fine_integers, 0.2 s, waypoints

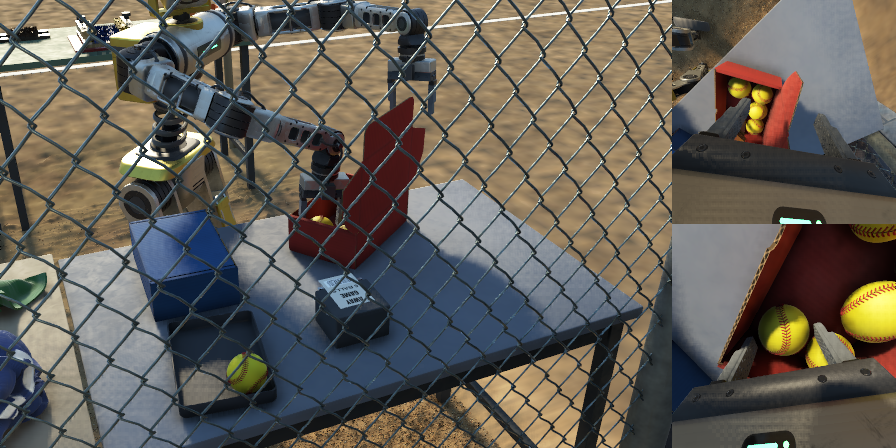R 444 -114 66, -6 -8 -100, 81 57 -10, 80. L 598 127 295, 8 -10 -99, 99 -9 9, 90. Base. Camera 1006 -1621 926, -29 83 -47, 94 33 0
44350,-11446,6647,-14321,-27667,1503,8009,59817,12731,29501,22322,20280,-157,8965,0,0,0

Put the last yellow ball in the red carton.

44636,-11461,11647,-14312,-27653,1532,8009,59801,12718,29502,22323,20277,-156,8965,3,-1,-4
